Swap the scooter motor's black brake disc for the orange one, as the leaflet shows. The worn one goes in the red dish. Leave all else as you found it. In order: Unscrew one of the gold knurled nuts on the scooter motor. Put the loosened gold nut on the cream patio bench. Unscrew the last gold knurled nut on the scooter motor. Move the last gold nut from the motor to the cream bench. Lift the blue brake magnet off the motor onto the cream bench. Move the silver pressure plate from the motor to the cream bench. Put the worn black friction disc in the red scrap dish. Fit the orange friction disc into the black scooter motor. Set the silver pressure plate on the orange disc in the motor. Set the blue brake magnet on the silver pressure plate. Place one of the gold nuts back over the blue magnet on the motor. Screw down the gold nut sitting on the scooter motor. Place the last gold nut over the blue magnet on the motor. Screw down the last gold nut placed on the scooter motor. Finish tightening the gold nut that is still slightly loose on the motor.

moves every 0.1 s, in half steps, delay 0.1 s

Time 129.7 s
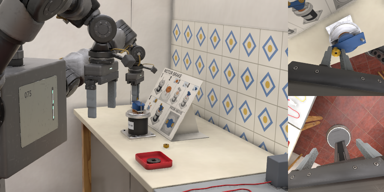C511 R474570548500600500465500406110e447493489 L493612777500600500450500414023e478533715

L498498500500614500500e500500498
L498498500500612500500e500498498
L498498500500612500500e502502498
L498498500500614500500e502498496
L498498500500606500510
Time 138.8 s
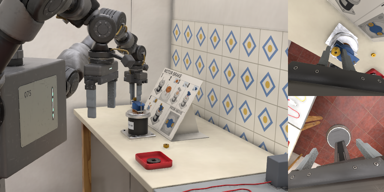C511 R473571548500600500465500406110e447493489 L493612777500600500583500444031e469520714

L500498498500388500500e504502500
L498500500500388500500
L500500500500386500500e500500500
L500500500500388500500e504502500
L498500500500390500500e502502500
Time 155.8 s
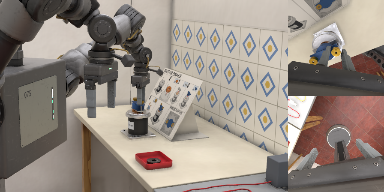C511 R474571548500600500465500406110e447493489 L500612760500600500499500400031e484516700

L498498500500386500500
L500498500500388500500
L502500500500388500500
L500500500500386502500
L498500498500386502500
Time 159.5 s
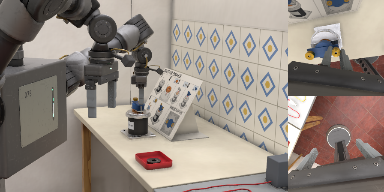C511 R474571548500600500465500406110e447493489 L500612760500600500475500403022e495528699

L498498500500618500500e496496500
L498498500500616500500e500500500
L498498500500614500500e500500500
L498498500500616500500e498498500
L498498500500616500500e498498500
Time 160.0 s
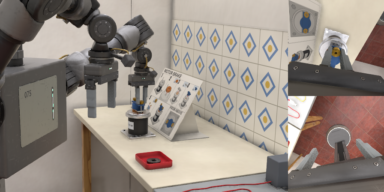C511 R474571548500600500465500406110e447493489 L500612759500600500402500478022e495528699

L498498502500608500510e500502500
L498498502500568500509
L498498502500524500500
hold
L500500498500492500500
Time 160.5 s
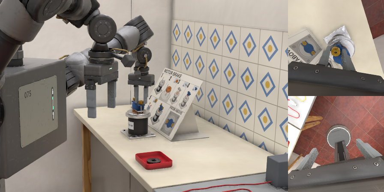C511 R473570548500600500465500406110e447493489 L499612760500600500408500540031e495528699

L500500498500452500500
L500500498500410500500
L500500500500392500500e482470499
L500498500500388500500
L500498500500388500500
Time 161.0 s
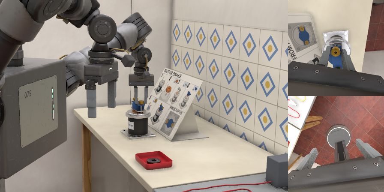C511 R473570548500600500465500406110e447493489 L499612760500600500406500466031e491523699

L500500498502386500500
L500500498502386500500
L500498500500390500500e472472504
L500498500500388500500
L498500500500388500500
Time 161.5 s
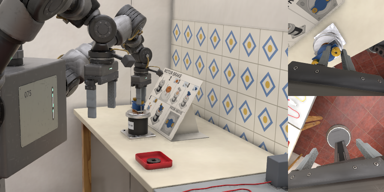C511 R474571548500600500465500406110e447493489 L500612760500600500473500404031e485516700

L500500500500388500500
L500500500500388500500
L500498498500388502500e469482508
L500498498500388502500
L500498498500388500500
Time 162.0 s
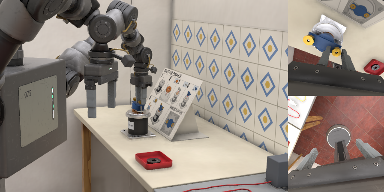C511 R474571548500600500465500406110e447493489 L500612760500600500571500430031e477512702

L500500500502388500500e488494503
L500500500502390500500e502500500
L500500500500388500500e502500500
L500500500500388500500e500500500
L500500500500386500500e500502500
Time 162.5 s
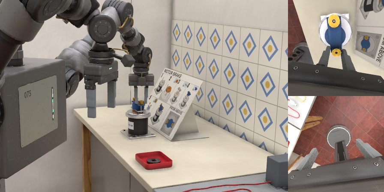C511 R474571548500600500465500406110e447493489 L499612759500600500596500527031e475511703

L500498500500388500500e502502500
L500498500500388500500e500500500
L500500500500386500500e500500502
L500500500500388500500e498500502
L500500500500388500500e496500502
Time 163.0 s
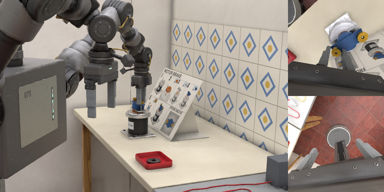C511 R473570548500600500465500406110e447493489 L500612760500600500523500597031e475511703

L500500500500396500480
L498498498500434500500
hold
hold
hold
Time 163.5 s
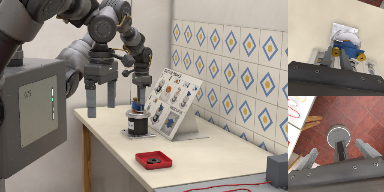C511 R474571548500600500465500406110e446493489 L500612760500600500463500593022e473510704

hold
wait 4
L498498500500546500500
L498498500500592500500
L498498498500610500500
L498498498500612500500
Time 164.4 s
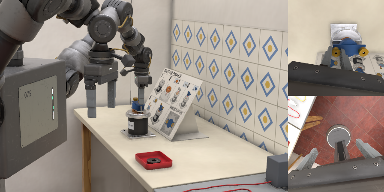C511 R474571548500600500465500406110e446493489 L500612760500600500506500600022e477511702

L498498498500612500500
L498498498500614500500
L498498498500612500500
L498498498500612500500
L498498498500612500500
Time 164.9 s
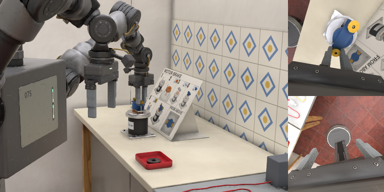C511 R474571548500600500465500406110e446493489 L500612760500600500589500545022e485516700

L498498498500614500500
L496498498500612500500
L496498498500612500500
L496498498500610500500
L496498498500610500500
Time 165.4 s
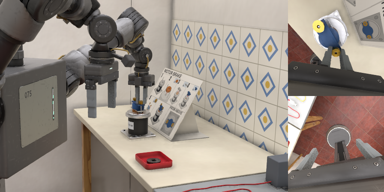C511 R474571548500600500465500406110e446493489 L500612760500600500583500444022e491523699

L496496498500612500500
L496496498500614500500
L496496498500612500500e508512499
L496496498500612500500e500498500
L496496500500612500500e500500500
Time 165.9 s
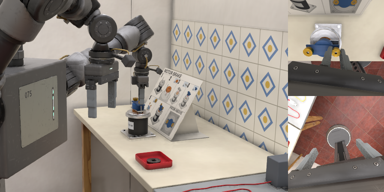C511 R474571548500600500465500406110e447493489 L500612760500600500494500400022e495528699

L496496500500612500500e502504500
L496496500500612500500e498498500
L496496500500612500500e498496500
L496496500500612500500e500500500
L496496500500610500500e498498500
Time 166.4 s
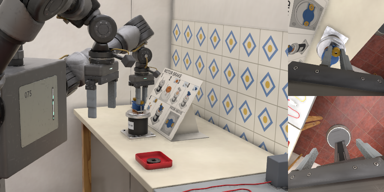C511 R474571548500600500465500406110e447493489 L500613759500600500410500456022e495528699

L496496500500610500500e496496502
L496498500500604500510e498498502
L496496500500566500509
hold
L500500500
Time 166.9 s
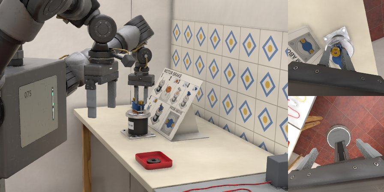C511 R473570548500600500465500406110e447493489 L499612760500600500406499535032e495528698

L502500500500492500500
L500500500500452500500
L500500500500410500500e482474501
L500498498500392498500
L500498498500388498500
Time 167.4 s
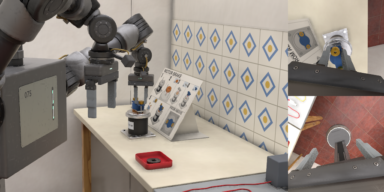C511 R474571548500600500465500406110e447493489 L499612760500600500400500491031e492524699

L500498498500386500500
L500500500500388502500
L500500500500388500500e474472502
L500500500502388500500
L500498500500388500500
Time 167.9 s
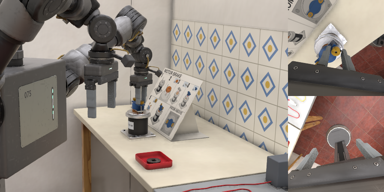C511 R474571548500600500465500406110e447493489 L499612760500600500469500405031e486517700

L500498498500390500500
L500500498500390500500
L500500500500388502500e471480508
L500500500500388500500
L498498500502388500500
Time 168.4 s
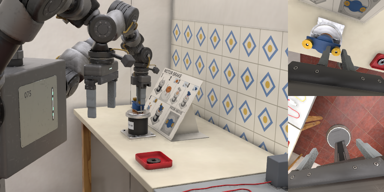C511 R474570548500600500465500406110e447493489 L500612760500600500559500419031e478512702

L498498500502388502500e484492503
L500498500500388500500e494498500
L502500500500388500500e500500500
L502500500500388500500e502500500
L500500500500388500500e502500500
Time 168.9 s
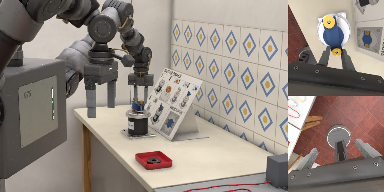C511 R473570548500600500465500406110e447493489 L499612760500600500599500512031e476511703

L498500498500388500500e500500500
L500500498500388500500e498500500
L500500500500388500500e498500500
L500498500500388500500e500500500
L500498500500388500500e500500500
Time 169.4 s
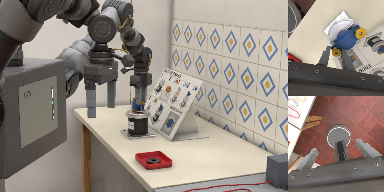C511 R473570548500600500465500406110e447493489 L499612760500600500529500596031e476511703

L500500500500386500500
L500500500500394500480
L498500498500434500500
hold
hold
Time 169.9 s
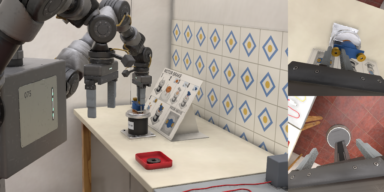C511 R473570548500600500465500406110e446493489 L499612760500600500459500591023e472510704

hold
hold
L498500500500546500500
L498500500500594500500
L500500500500610502500
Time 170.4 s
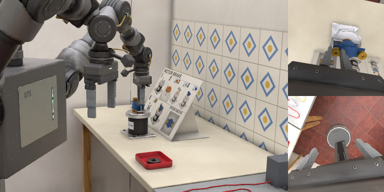C511 R473571548500600500465500406110e446493489 L499612760501600500491500600023e475510703

L500500498500612502500
L498500498500614500500
L498500498500612500500
L498500498500612500500
L498500498500614500500
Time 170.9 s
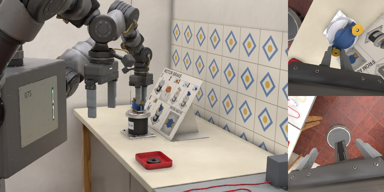C511 R474571548500600500465500406110e446493489 L500612760500600500582500557023e482514700

L498500498500612500500
L498500498500612500500
L498500498500612500500
L496500498500612500500
L496500498500612500500
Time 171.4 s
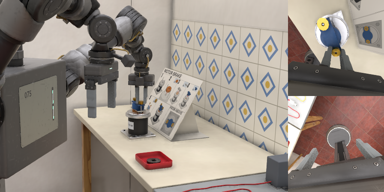C511 R474571548500600500465500406110e446493489 L500612760500600500590500457023e489521699

L496500498500612500500
L496500498500612500500
L496500498500612500500
L496500498500612500500e512516497
L496500498502612502500e506504498
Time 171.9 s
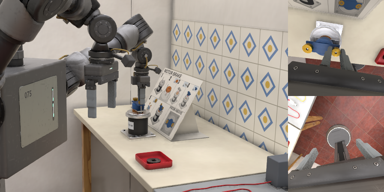C511 R474571548500600500465500406110e446493489 L500612760500600500507500400023e494527699

L496500498502612500500e504502498
L496500500500612500500e502504500
L496500500500614502500e502502500
L496500500500612502500e502502500
L496500500500612500500e500500500
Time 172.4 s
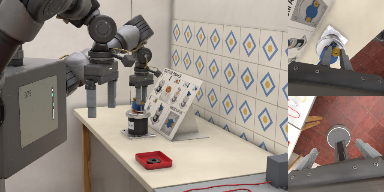C511 R474571548500600500465500406110e447493489 L500612759500600500417500445023e495528699

L496500500500612500500e498498500
L496500500500612500500e498498500
L496500500500604500500
L496500500500564500500e504506500
L496500500500524502500
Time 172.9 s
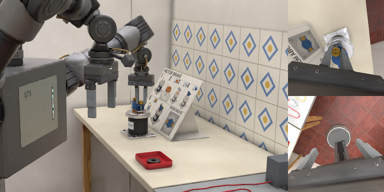C511 R474571548500600500465500406110e447493489 L500612759500600500405500532023e495528699

hold
hold
L498500500500498500510
L498500500500498500508
hold
hold
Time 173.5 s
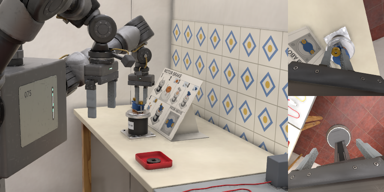C511 R473571548500600500465500406110e447493489 L499613759500600500406500533033e495528699

L500498500500492500500
L500498500500452500500
L500500500500410500500
L498500500500390500500
L500498500500388500500e480470497
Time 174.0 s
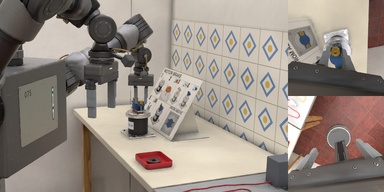C511 R473571548500600500465500406110e447493489 L499613760500600500401500488031e493525699

L500498500500388500500
L500500498500386500500
L500500498500386502500
L500498500500386502500e474472502
L500500500502388500500
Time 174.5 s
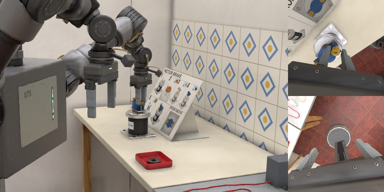C511 R473570548500600500465500406110e447493489 L499612759500600500462500407031e486518700

L500500500502388500500
L500498500500386500500
L500498500500386500500
L500500498500388500500e469482508
L500500500500386500500
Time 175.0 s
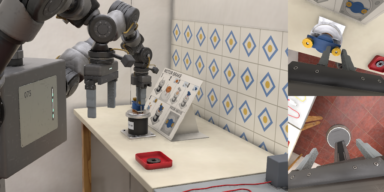C511 R473571548500600500465500406110e447493489 L499612760500600500564500423031e479512702

L498498500500388502500
L500498500502388502500e494494500
L500500498502386500500e504498498
L500500500500386500500e502500500
L500500500500388500500e498500502
